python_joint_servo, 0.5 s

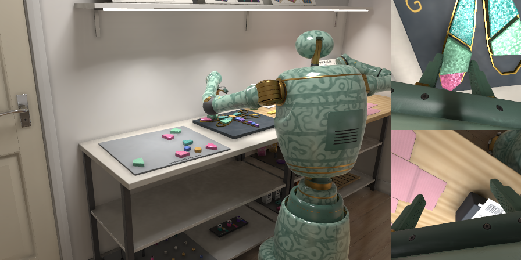R joints 73 84 -43 123 -133 133 109, 399 -401 152, 0 0 -100, -87 49 0, 110. L joints 76 36 -46 78 115 -140 -10, 607 299 56, 0 0 -100, -100 3 0, 45. Torso joints 214. Base. Camera -1231 1031 638, 90 -30 -32, -32 -95 0
right.servo_j([1.275, 1.467, -0.753, 2.141, -2.314, 2.315, 1.899])
right.gripper.move(0.110)
left.servo_j([1.322, 0.625, -0.798, 1.361, 2.002, -2.445, -0.168])
left.gripper.move(0.045)
torso.move(0.214)
base.move(0.000, 0.000, 0.000)

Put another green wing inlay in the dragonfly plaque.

left.servo_j([1.286, 0.617, -0.780, 1.356, 1.949, -2.412, -0.204])
left.gripper.move(0.040)
